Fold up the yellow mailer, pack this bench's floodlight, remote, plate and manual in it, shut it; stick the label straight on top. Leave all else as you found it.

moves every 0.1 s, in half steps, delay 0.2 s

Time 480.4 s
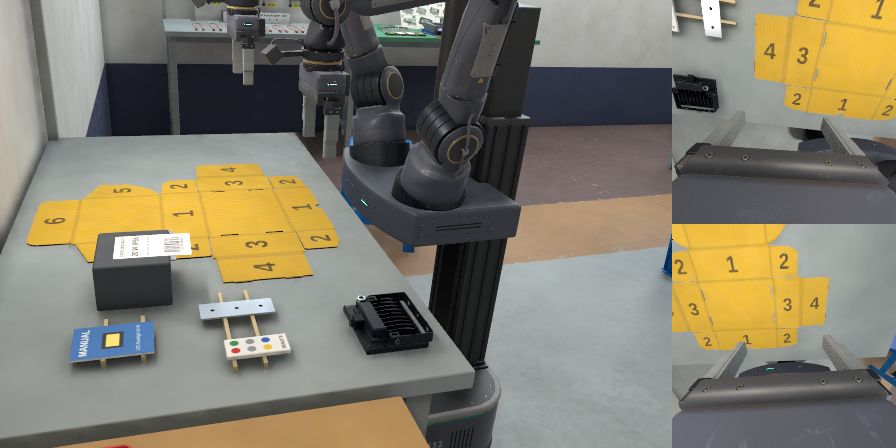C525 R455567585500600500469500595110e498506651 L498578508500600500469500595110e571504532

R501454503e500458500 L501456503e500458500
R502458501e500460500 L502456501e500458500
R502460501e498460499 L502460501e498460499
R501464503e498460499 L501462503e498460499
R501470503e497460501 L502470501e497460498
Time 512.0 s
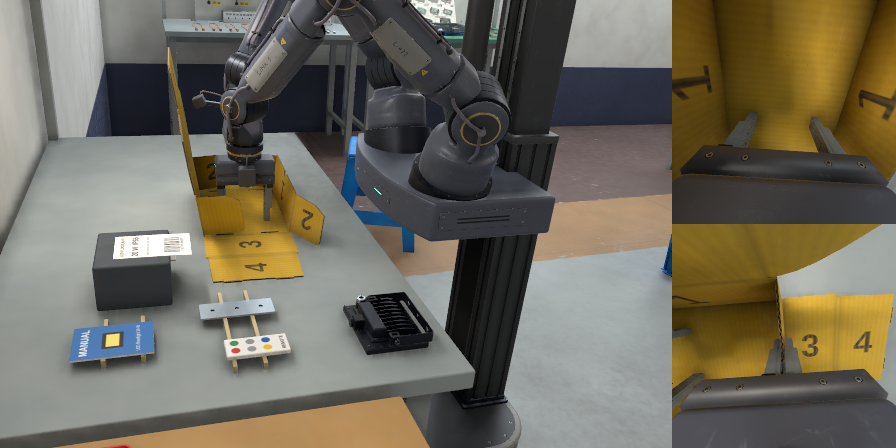C525 R448625576484599496475500597003e486502610 L463630536500600500597500524076e505513507

R498524499 L506428496500498500500
R502512501 L511416497500500500497
L512416495500500500500
L513422493500498500497
L530440490500486500500
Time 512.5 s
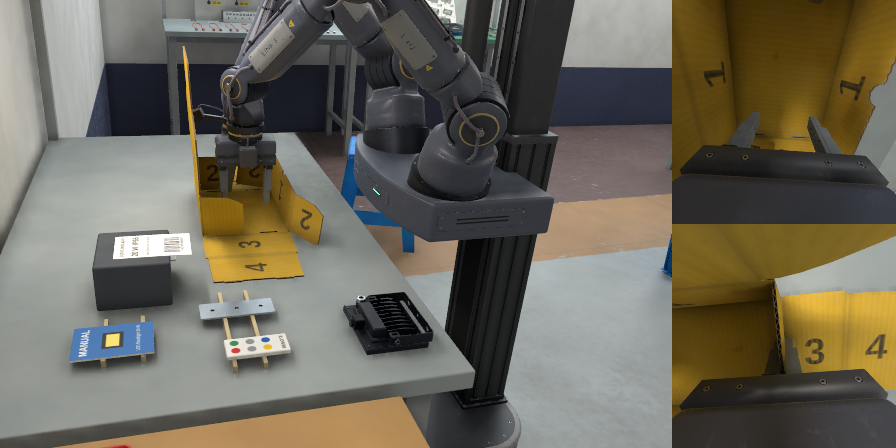C525 R447630575483598495475500597003e484505607 L464616535500600500597500525070e515504504

L548462486500474500497
L560482484500466500500
L565496482500464500497
L567504483500462500500
R501506503 L565504484500462500497
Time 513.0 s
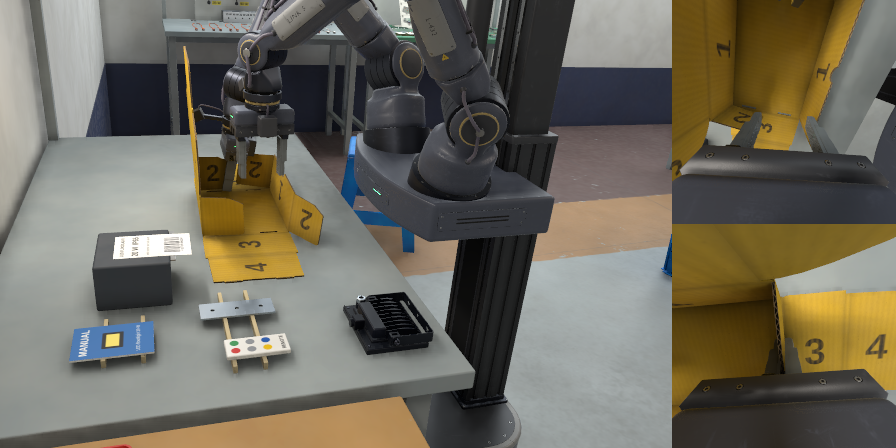C525 R447630575483598496475500597003e484505607 L475604532500600501590500544061e529495502

L565502484500462500500
L565502484501462498497
L566502485501462498500
L562504485498464499497
L555502485498468499500
